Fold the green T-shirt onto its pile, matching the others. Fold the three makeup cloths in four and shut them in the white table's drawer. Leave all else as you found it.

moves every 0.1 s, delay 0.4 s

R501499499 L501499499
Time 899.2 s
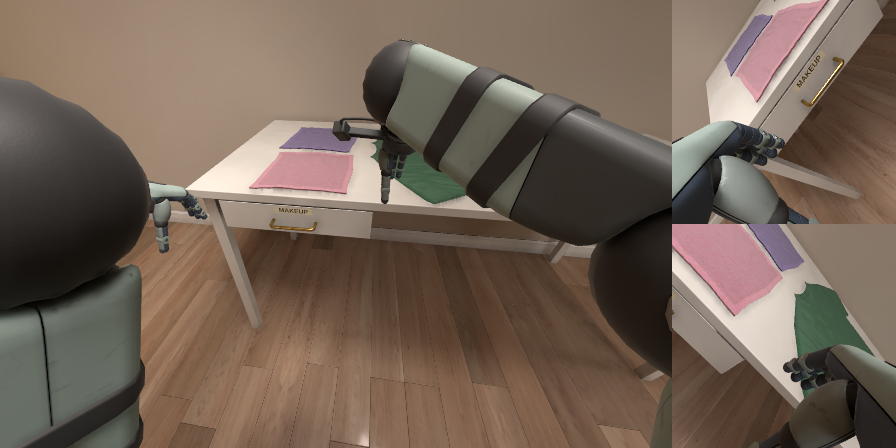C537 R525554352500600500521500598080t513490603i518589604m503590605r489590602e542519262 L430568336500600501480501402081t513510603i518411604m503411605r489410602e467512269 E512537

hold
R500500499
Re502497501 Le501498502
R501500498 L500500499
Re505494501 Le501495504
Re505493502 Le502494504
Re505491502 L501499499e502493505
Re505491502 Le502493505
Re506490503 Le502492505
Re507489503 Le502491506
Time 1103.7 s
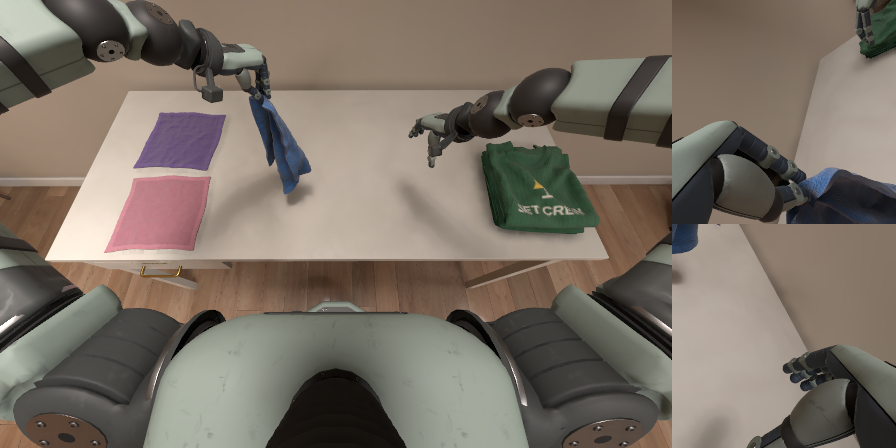C566 R553613350500600500467500594080t513491603i518588605m503588605r489588602e599527280 L463585362515598515431521430000t512472605i518459605m502459606r490462602e399530280 E500566

hold
hold
hold
hold
hold
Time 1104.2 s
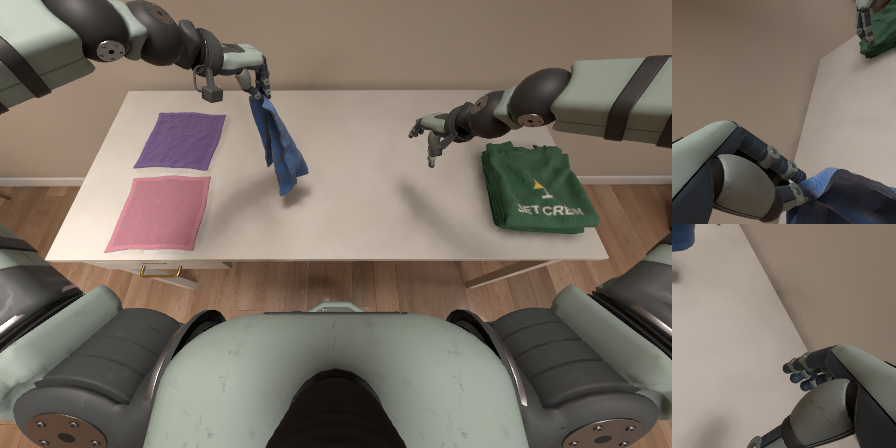C566 R553613350500600500467500594080t513491603i518588605m503588605r489588602e599527280 L463585362515598515431521430000t512472605i518459605m502459606r490462602e399530280 E500566

hold
hold
hold
hold
hold
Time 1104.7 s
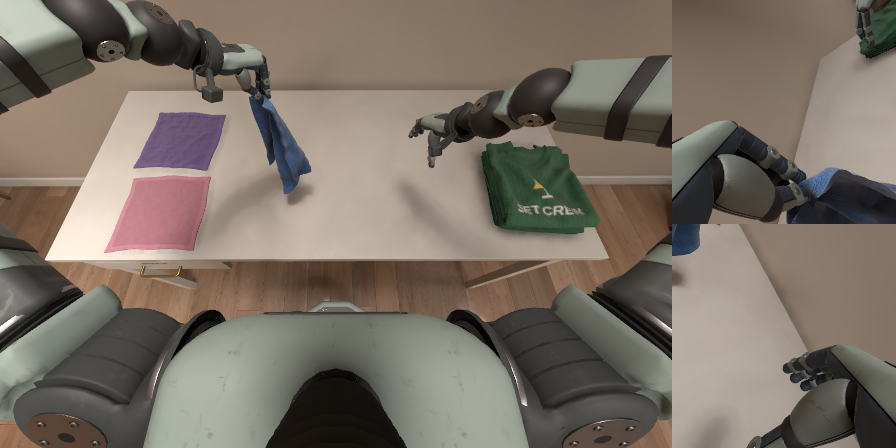C566 R553613350500600500467500594080t513491603i518588605m503588605r489588602e599527280 L463585362515598515431521430000t512472605i518459605m502459606r490462602e399530280 E500566

hold
hold
hold
hold
hold
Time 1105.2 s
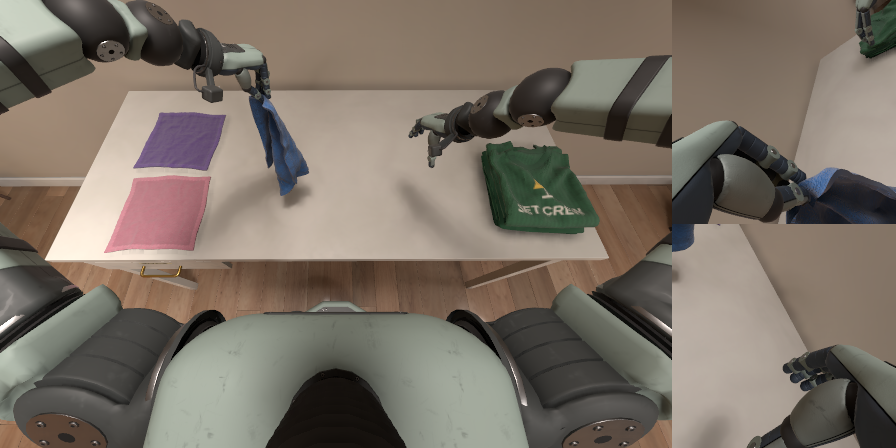C566 R553613350500600500467500594080t513491603i518588605m503588605r489588602e599527280 L463585362515598515431521430000t512472605i518459605m502459606r490462602e399530280 E500566

hold
hold
hold
hold
hold
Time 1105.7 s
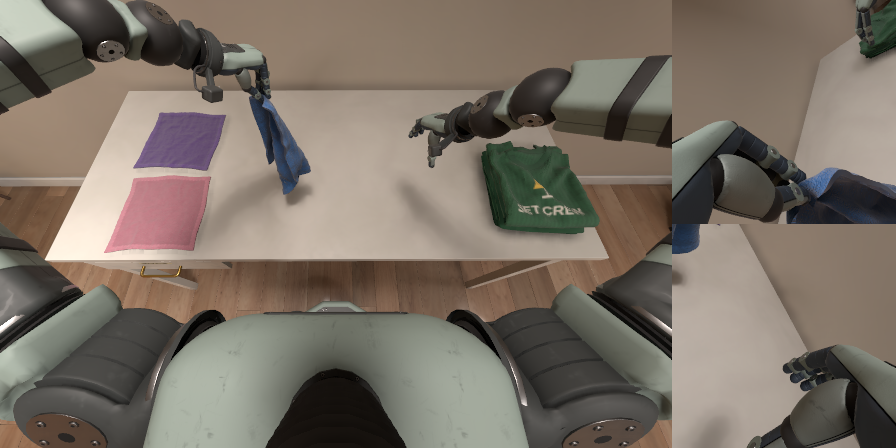C566 R553613350500600500467500594080t513491603i518588605m503588605r489588602e599527280 L463585362515598515431521430000t512472605i518459605m502459606r490462602e399530280 E500566

hold
hold
hold
hold
hold
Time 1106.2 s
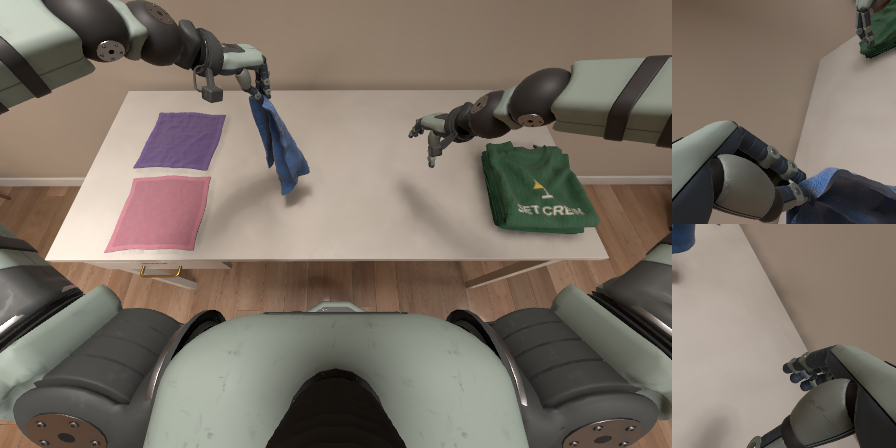C566 R553613350500600500467500594080t513491603i518588605m503588605r489588602e599527280 L463585362515598515431521430000t512472605i518459605m502459606r490462602e399530280 E500566

hold
hold
hold
hold
hold
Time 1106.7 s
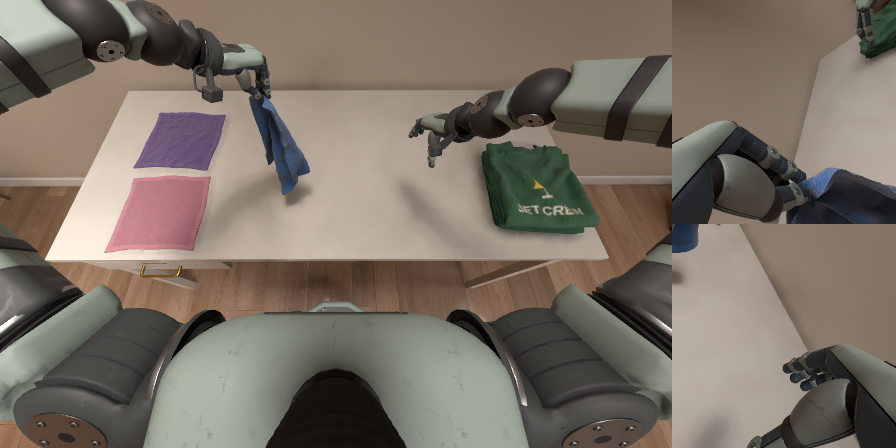C566 R553613350500600500467500594080t513491603i518588605m503588605r489588602e599527280 L463585362515598515431521430000t512472605i518459605m502459606r490462602e399530280 E500566

hold
hold
hold
hold
hold
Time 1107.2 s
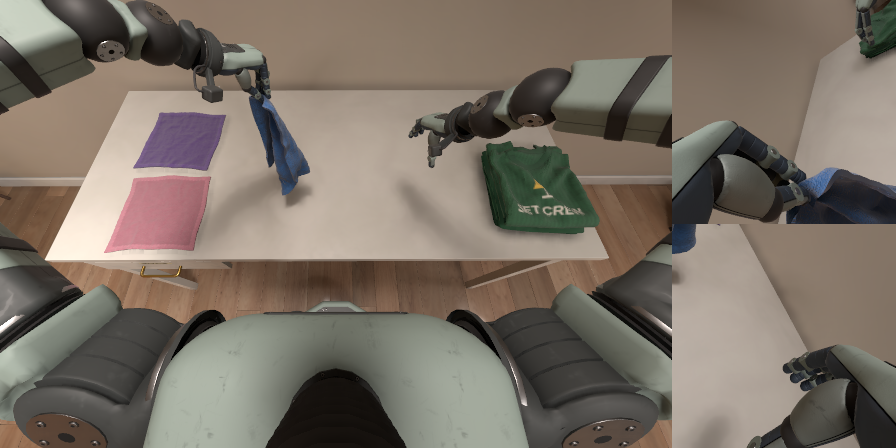C566 R553613350500600500467500594080t513491603i518588605m503588605r489588602e599527280 L463585362515598515431521430000t512472605i518459605m502459606r490462602e399530280 E500566

hold
hold
hold
hold
hold
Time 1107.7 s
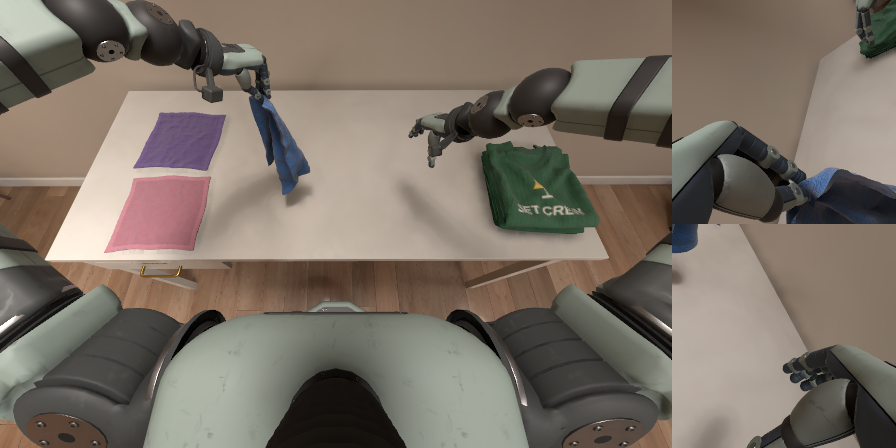C566 R553613350500600500467500594080t513491603i518588605m503588605r489588602e599527280 L463585362515598515431521430000t512472605i518459605m502459606r490462602e399530280 E500566

hold
hold
hold
hold
hold
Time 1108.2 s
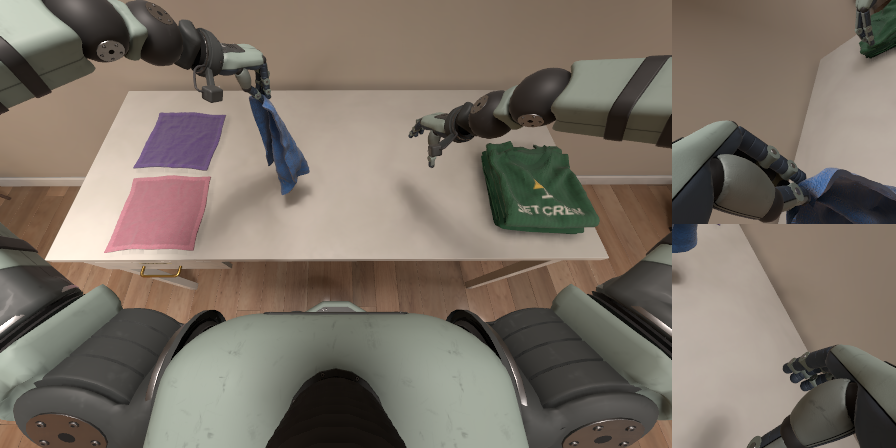C566 R553613350500600500467500594080t513491603i518588605m503588605r489588602e599527280 L463585362515598515431521430000t512472605i518459605m502459606r490462602e399530280 E500566

R497500499500501502500t500501501i500497501m500499500r500499500 L500499498500497500500
R493501499500503505500t500504501i500493501m500496500r500495500 L500499497500494500500
R490503498501505507500t500508501i500490501m500492500r500492500 L500499496499491500500m503513493
R487504498501507509500t500510501i500489500m500490500r500490500 L500499496499489500500
R486504498501507510500t500509500i500490499m500489500r500489500 L500499496499488501500
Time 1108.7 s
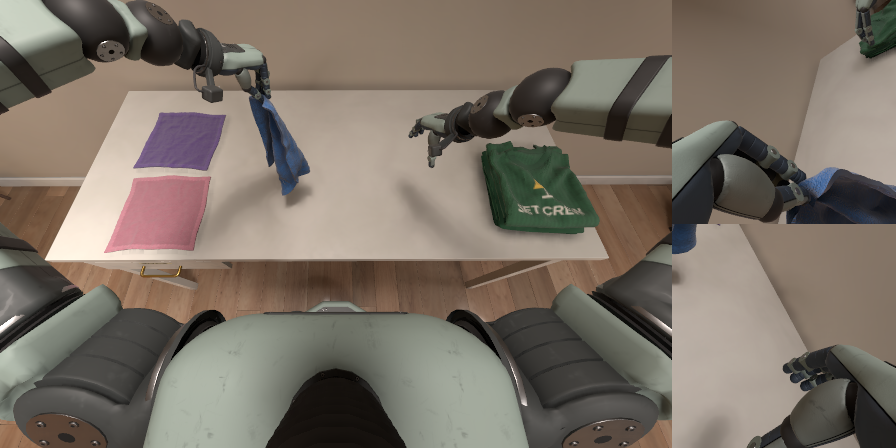C566 R552614350499600500467500595080t513491604i518587605m503588605r489588602e599527280 L463585362515598515432521429000t512472605i518459605m502459606r490462602e400530280 E500566

R486504499501507510500i500497500m500490500r500495500 L500499496499487501500
R487504499501507510500t500503499i500497500m500495500r500495500 L500499495499487500500
R486505499501507510500t500503498i500498500m500497500r500497500 L500499495499488500500
R486505498501506510500t500499500m500498500r500497500 L500499496499488500500
R485504498501506510500t500511500i500491499m500494499 L500499496499487501500
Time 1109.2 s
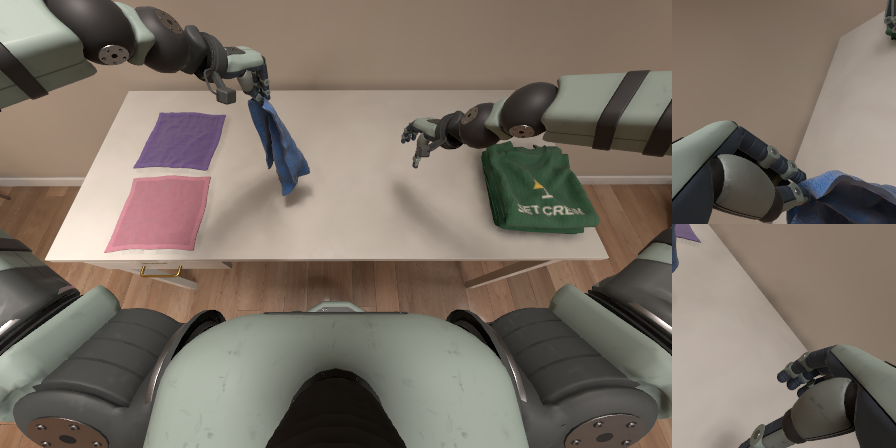C566 R545616350483598502479494598057t513504606i517572605m503574605r489575602e600531282 L463585361511598516449519416000t511471605i518459605m502459607r490462602e401527279 E500566

R486504498501507510500t499501500i500499500m500499500 L500500496499487501500
R486505498501507510500t500504500i500498500m500499500 L500499496499488500500
R486505498501507510500t500498499i500504500m500502500 L500499496499488500500
R485504499501507510500 L499499496499487501500
R485504499501507510500 L499499496499487501500
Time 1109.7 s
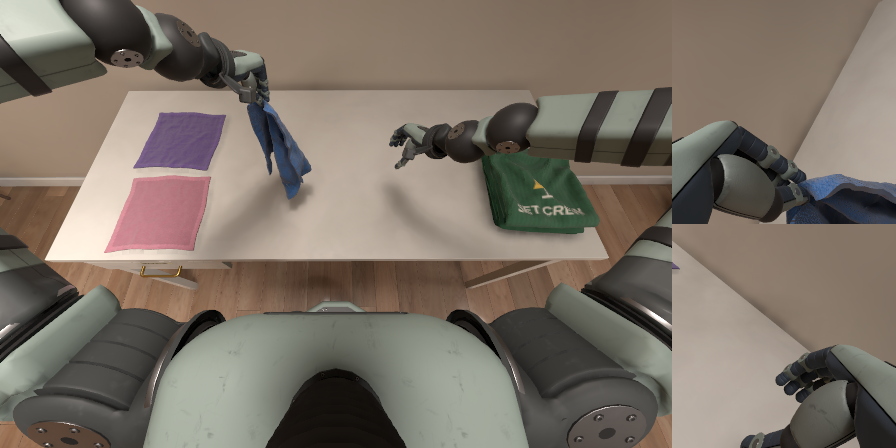C566 R536619350465593507494490599045t513510605i517566605m504568605r489572602e601536285 L463585359507598516470517406000t511471605i518460605m502459607r490462602e405523279 E500566

R485505498500506511500m500501500 L500499495499487500500
R486505498500506511500 L500500495499488500500
R486505498501507510500 L500500496499488500500e515496506
R485505498501507510500 L500499496499487501500e516496507
R484505498501507510500 L499499496499487501500e518495506
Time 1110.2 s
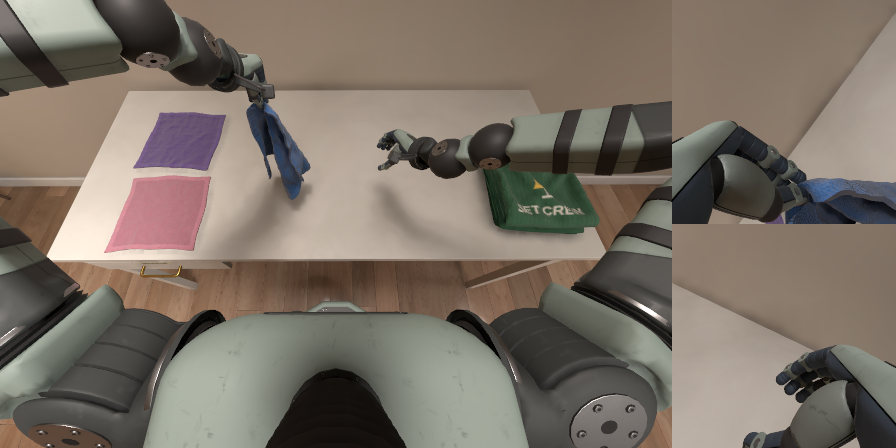C566 R528621350449585514509489599049t513508604i517570605m503570605r489572602e600542289 L463585357503599515493515401000t511471605i518460605m502459607r490462602e413518280 E500566

R485505498501507510500 L499499496499487500500
R485505498501507510500 L500499496499487500500
R485504498501507510500 L500499496499488500500
R486505499501507510500 L500499496499488501500
R485505499501507510500 L499500496499487501500
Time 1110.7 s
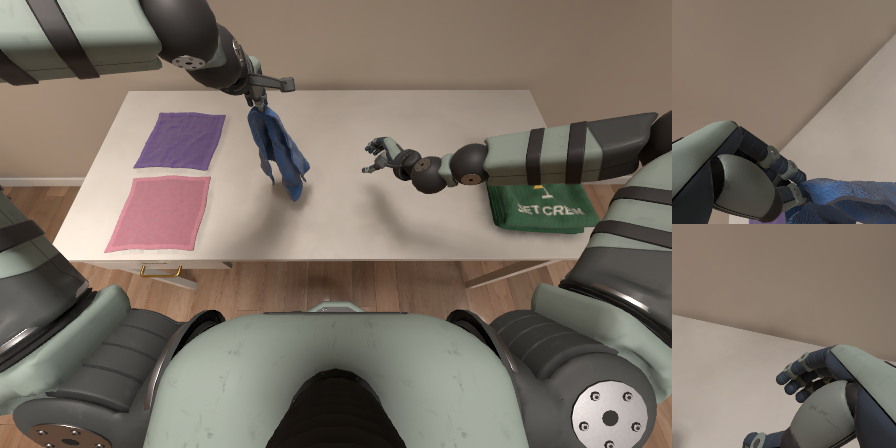C566 R519624349436573523524491597050t513508604i517570605m503571605r489572602e597549295 L462585356499599513517513402000t510471605i518460605m502458607r490462602e421515282 E500566

R485505498501507510500 L499500496499487500500
R485505498501506510500 L499499496499488500500e520497503
R485505498501506509500 L499499496499488500500e523494500
R488504498501506508500e490518507 L500499496499490500500e521495499
R491503498500504506500 L500499497500493500500e516497499
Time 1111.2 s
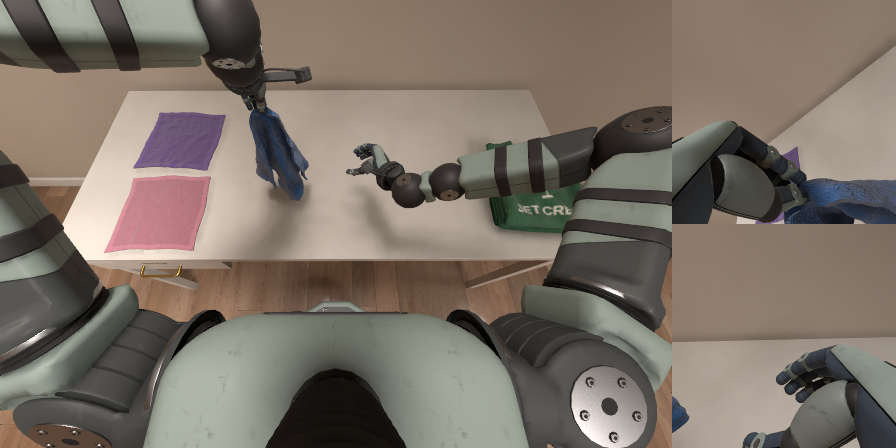C566 R511627350427560533538496592050t513508604i517570605m503571605r489572602e592558300 L462585354496599511540511409000t510471605i518460605m502458607r490462602e431513284 E500566

R495501498500502503500 L499499498500496500500
hold
hold
hold
hold
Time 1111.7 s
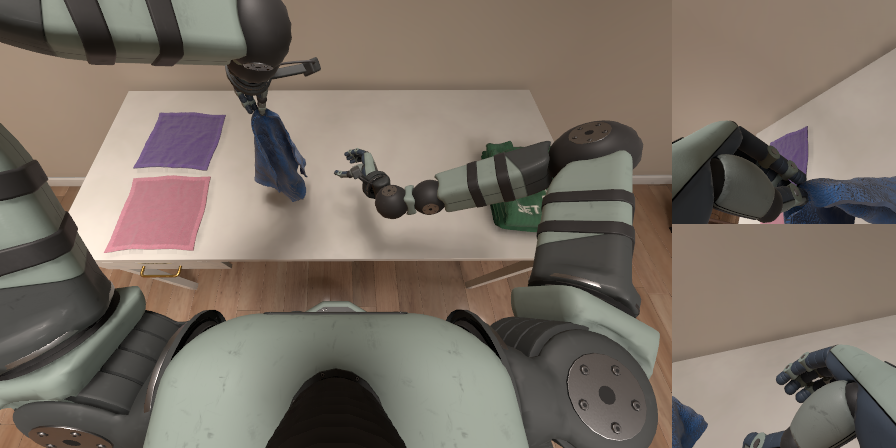C566 R505628350423550540546500589050t513508604i517570605m503571605r489572602e587566304 L462585353495599509554510416000t510471605i518460605m502458607r490462602e440510283 E500566

hold
hold
hold
hold
L499500499
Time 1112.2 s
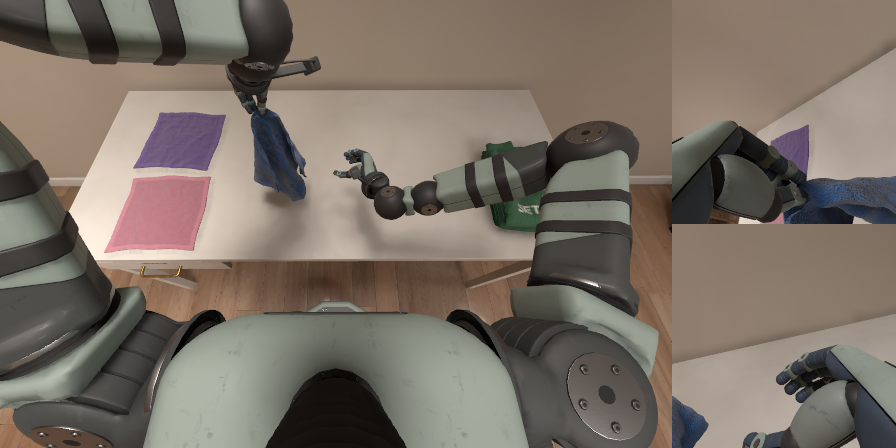C566 R505628349423550540546500589050t513508604i517570605m503571605r489572602e587566304 L462585353495599509554510416000t510471605i518460605m502458607r490462602e440510283 E500566

hold
hold
hold
hold
hold
hold
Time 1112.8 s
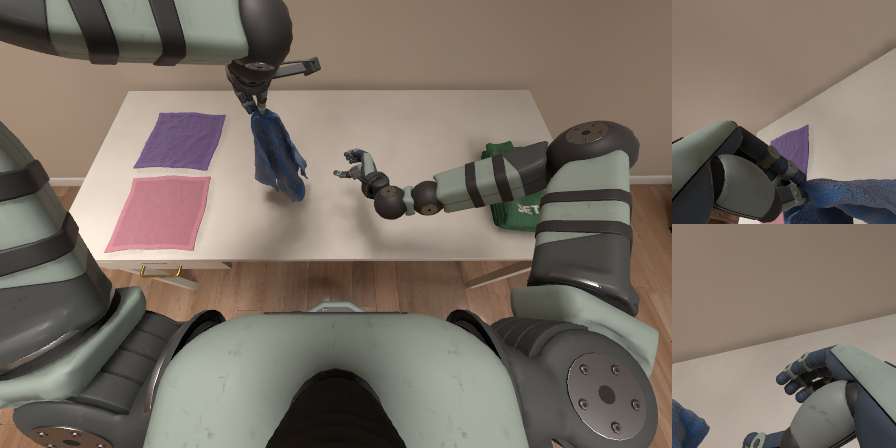C566 R505628350423550540546500589050t513508604i517570605m503571605r489572602e587566304 L462585353495599509554510416000t510471605i518460605m502458607r490462602e440510283 E500566

hold
hold
hold
hold
hold
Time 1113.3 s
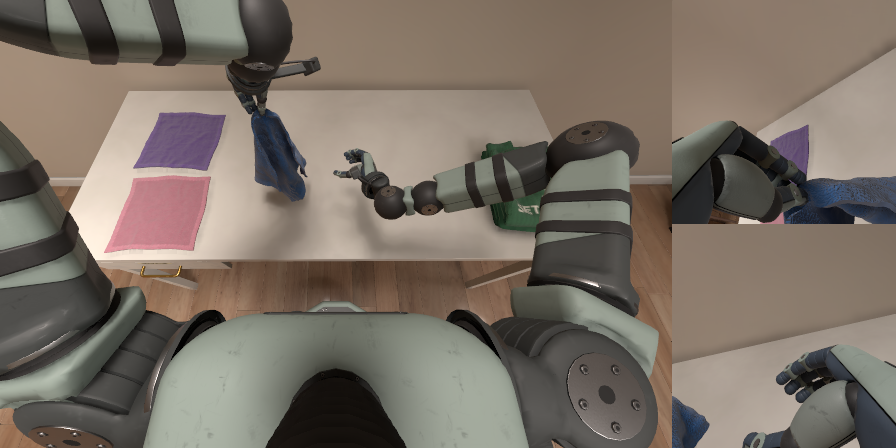C566 R505628350423550540546500589050t513508604i517570605m503571605r489572602e587566304 L462585353495599509554510416000t510471605i518460605m502458607r490462602e440510283 E500566

hold
hold
hold
hold
hold
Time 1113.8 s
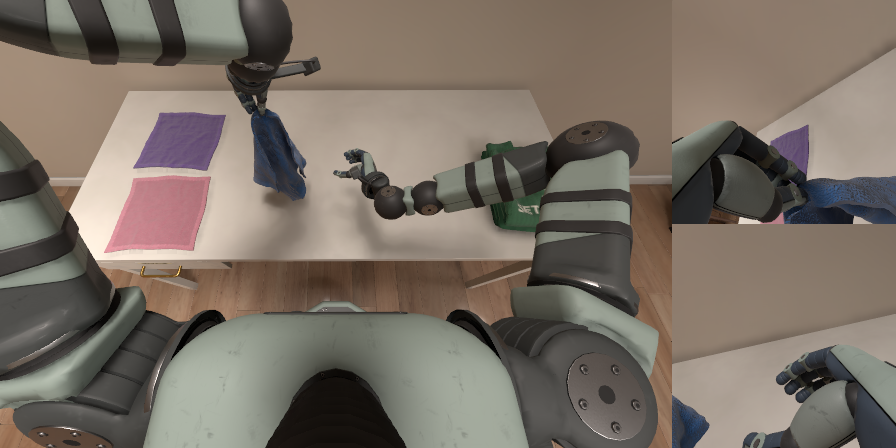C566 R505628350423550540546500589050t513508604i517570605m503571605r489572602e587566304 L462585353495599509554510416000t510471605i518460605m502458607r490462602e440510283 E500566

hold
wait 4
R496501497500501500500t500501500i500499500r500498500
R491502496500503500500t500506500i500497500m500499500
R485503495500505500500t500502500i500498500r500499500
R481504494501506500500t500504500i500498500r500499500
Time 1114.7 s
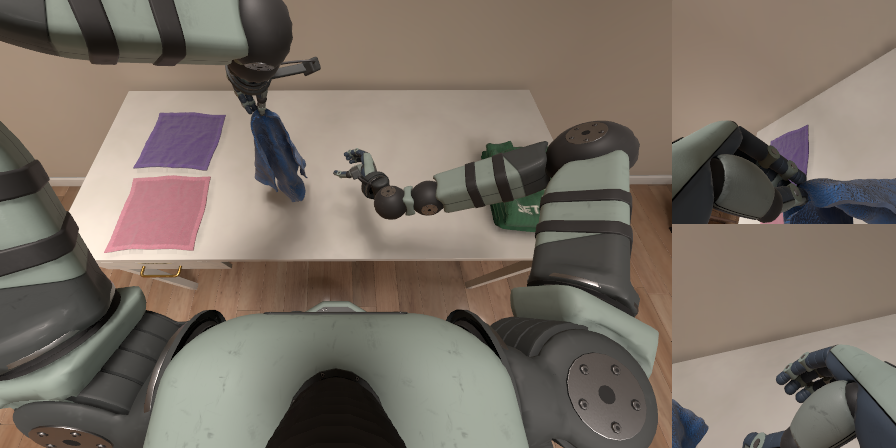C566 R505628350423550540546500589050t513508604i517570605m503571605r489572602e587566304 L462585353495599509554510416000t510471605i518460605m502458607r490462602e440510283 E500566

R480505494501507500500t500499500i500500501m500499500
R480506494500508500500m500499500
R481506495500509500500i500501500
R481506496500509500500
R480506497500509500500
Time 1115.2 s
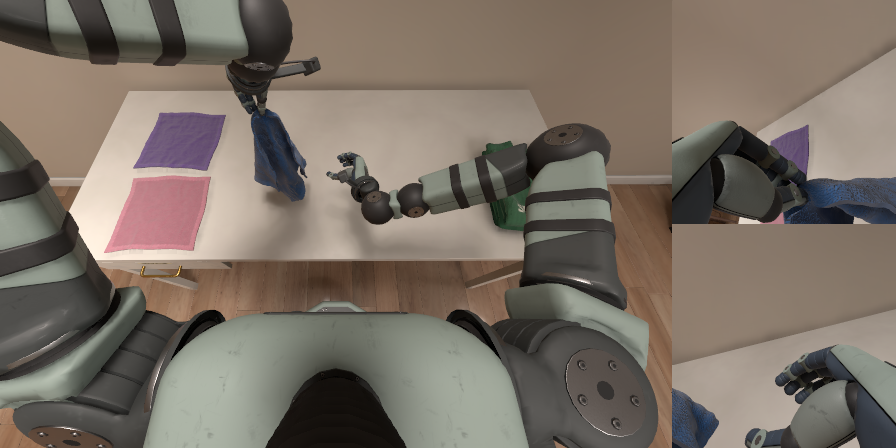C566 R498630348427550546553500585045t513512604i517568605m503570605r490570602e579572307 L462585353495599509554510416000t510471605i518460605m502458607r490462602e440510283 E500566

R480507498500510500500
R481508499500508500500
R482509501500504500500
R485509505500502500500
R487509509
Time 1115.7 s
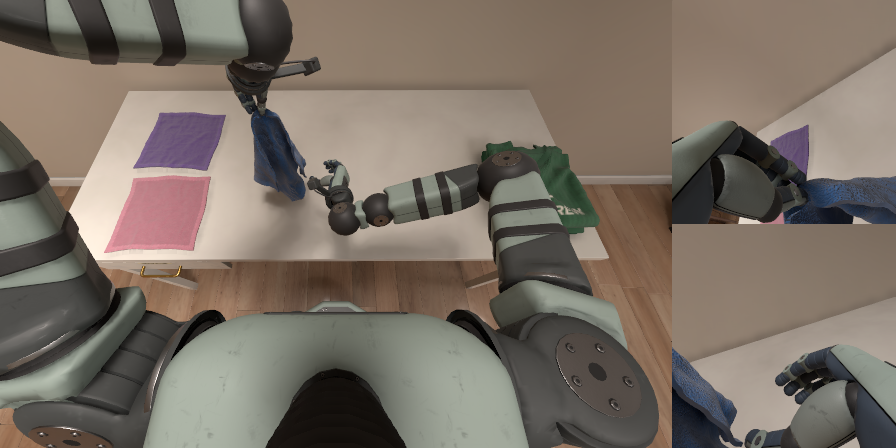C566 R488634347435550558567500575046t513511604i517569605m504569605r490569602e568589307 L462585353495599509554510416000t510471605i518460605m502458607r490462602e440510283 E500566

R489509512
R491508513
R494507511
R497505508
R499502504
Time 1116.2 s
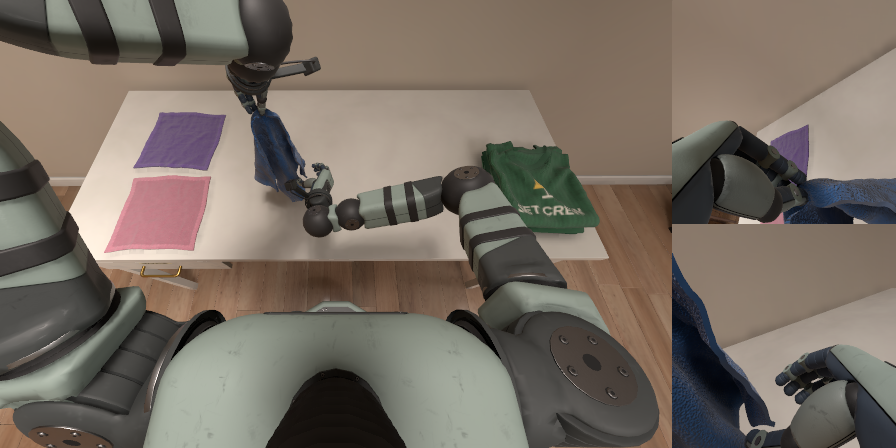C566 R479639350439550562571500570046t513511604i517569605m504569605r490569602e558595307 L462585353495599509554510416000t510471605i518460605m502458607r490462602e440510283 E500566

hold
hold
hold
hold
hold
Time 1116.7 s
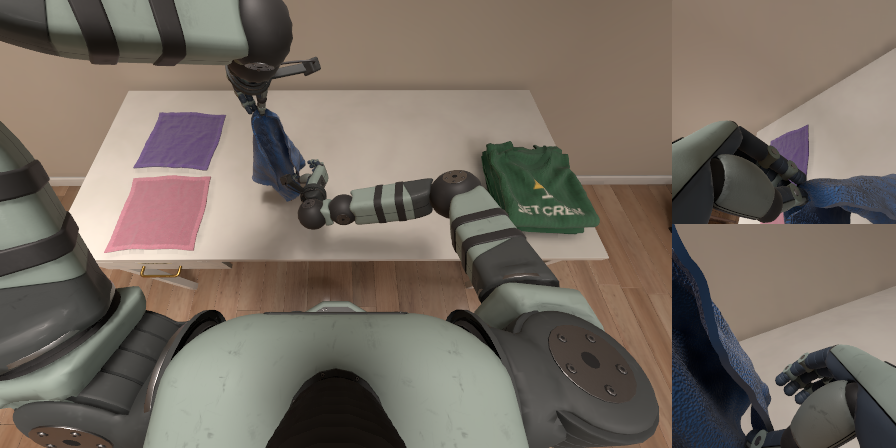C566 R477642355439550562571500570046t513511604i517569605m504569605r490569602e556596306 L462585353495599509554510416000t510471605i518460605m502458607r490462602e440510283 E500566

hold
hold
hold
hold
hold
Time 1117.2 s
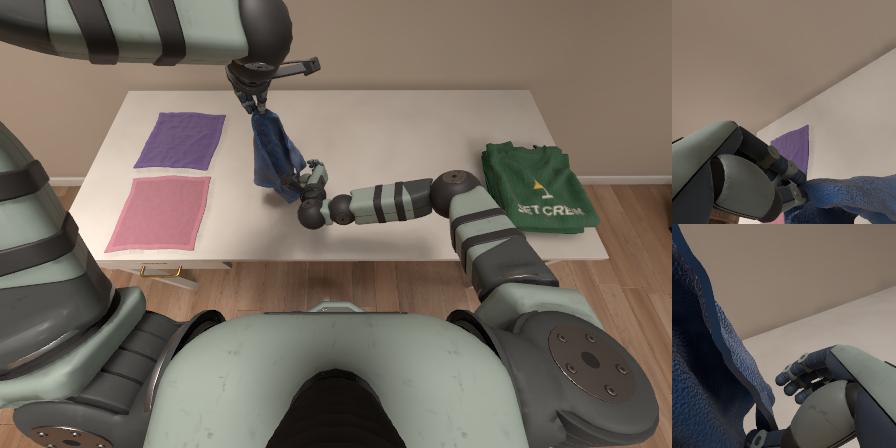C566 R477642355439550562571500570046t513511604i517569605m504569605r490569602e556596306 L462585353495599509554510416000t510471605i518460605m502458607r490462602e440510283 E500566

hold
hold
hold
hold
hold
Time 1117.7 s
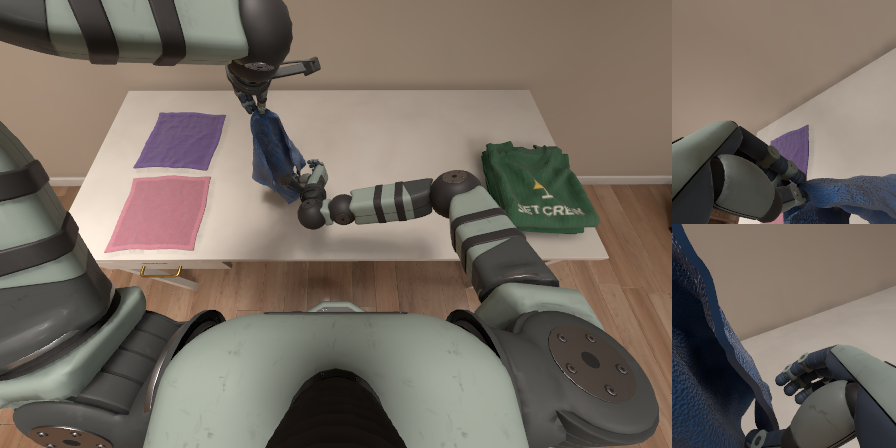C566 R477642355439550562571500570046t513511604i517569605m504569605r490569602e556596306 L462585353495599509554510416000t510471605i518460605m502458607r490462602e440510283 E500566

hold
hold
hold
hold
hold
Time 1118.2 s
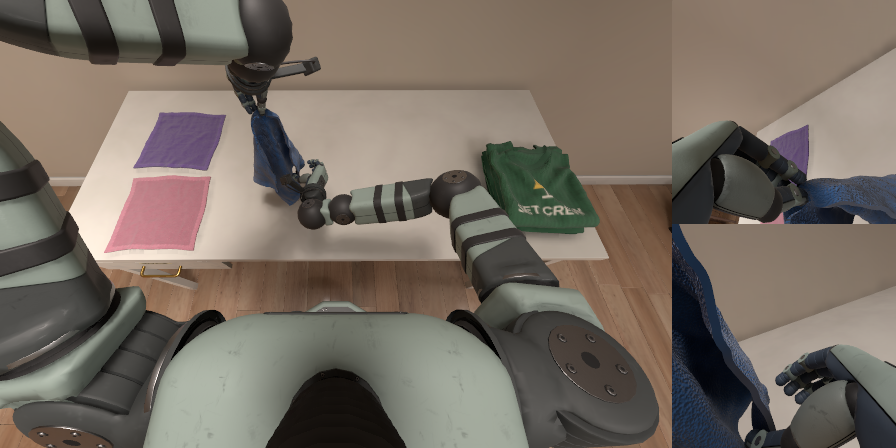C566 R477642355439550562571500570046t513511604i517569605m504569605r490569602e556596306 L462585353495599509554510416000t510471605i518460605m502458607r490462602e440510283 E500566

hold
hold
hold
hold
hold
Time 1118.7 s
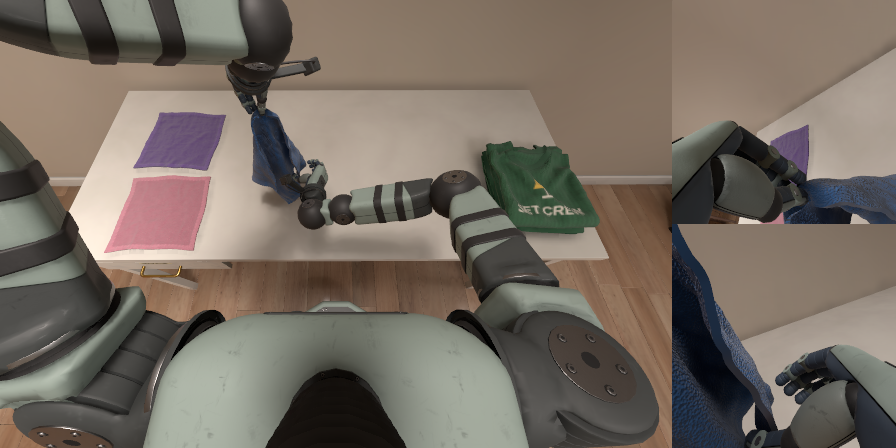C566 R477642355439550562571500570046t513511604i517569605m504569605r490569602e556596306 L462585353495599509554510416000t510471605i518460605m502458607r490462602e440510283 E500566

hold
hold
hold
hold
hold
